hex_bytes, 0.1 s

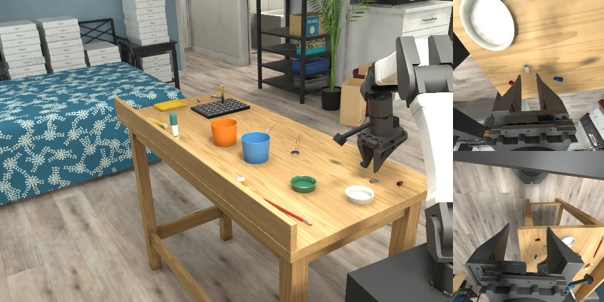R 566 409 892, -2 100 0, -91 -2 -42, 75. L 359 528 1029, 18 97 14, -48 -4 88, 31. Camera 1378, -2 41 91, 100 5 0

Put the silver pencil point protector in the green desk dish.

8008008008008008000007FB802826800800800973
